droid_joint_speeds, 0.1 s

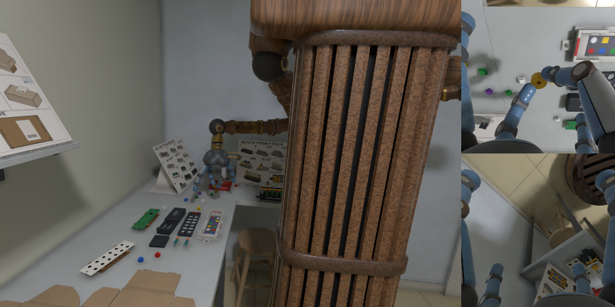R joints 82 88 -106 140 76 -81 -30, 428 -350 287, 0 0 -100, 0 100 0, 195, tips 0 -110 179, 109 0 179, 0 109 179, -109 0 179. L joints -34 62 124 136 -46 -90 -68, 301 449 125, 0 0 -100, -73 -69 0, 20, tips 0 20 178, 116 0 177, 0 -19 178, -118 0 177. Torso joints 493. Base. Camera -856 294 553, 97 7 -23, 9 -100 4

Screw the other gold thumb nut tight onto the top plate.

[0.00, 0.02, 0.03, 0.01, 0.03, -0.01, 0.01, 0.00, 0.000, 0.000, 0.000, 0.000, 0.000, 0.000, 0.000, 0.000, 0.000, 0.000, 0.000, 0.000, -0.49, 0.36, 0.09, 0.03, -0.08, 0.34, 0.28, 0.98, 0.000, 0.000, 0.000, 0.000, 0.000, 0.000, 0.000, 0.000, 0.000, 0.000, 0.000, 0.000, -0.012, 0.000, 0.000, 0.00]
